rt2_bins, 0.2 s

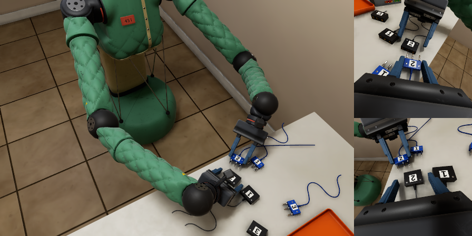R 1019 -117 26, -18 78 -59, 97 23 0, 76. L 972 -38 31, 34 -75 -56, -91 -41 0, 44. Camera 1292 -493 915, -52 33 -79, 54 84 -1

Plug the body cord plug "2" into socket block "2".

0 127 130 124 129 128 128 122 128 128 128 128 128 128 175
